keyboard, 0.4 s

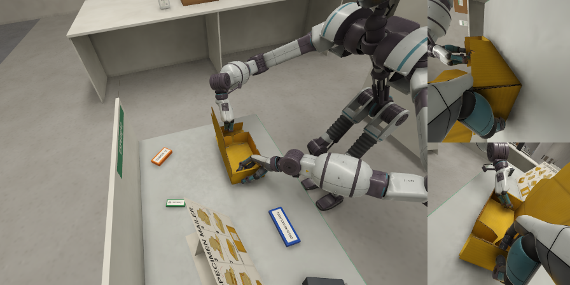R 12 833 926, -1 99 11, 9 11 -99, 0, tips 24 48 133, 28 67 134, 9 56 79. L 65 878 630, -73 62 -28, 33 -4 -94, 6, tips 21 -44 153, 29 -70 154, 6 -71 154. Base. Camera 904, -6 71 70, 100 8 0

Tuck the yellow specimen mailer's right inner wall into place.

R> d13 r37 s52 i9 j1 thumb 0 1 0 index 0 -1 0 L> x6
